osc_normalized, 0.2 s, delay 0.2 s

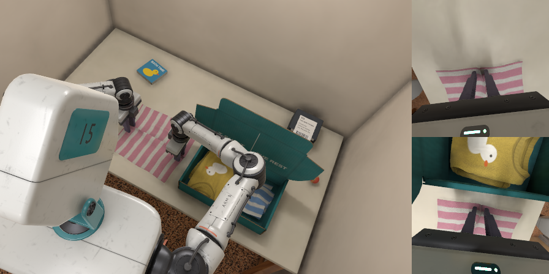R 487 -72 14, 0 0 -100, -98 17 0, 23. L 532 161 14, 0 0 -100, 98 -17 0, 23. Base. Camera -27 -229 1179, 47 6 -88, 33 -94 11

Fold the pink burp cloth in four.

[0.000, 0.000, 0.000, 0.000, 0.000, 0.000, 0.80, 0.000, 0.000, 0.000, 0.000, 0.000, 0.000, 0.79, 0.000, 0.000, 0.000]
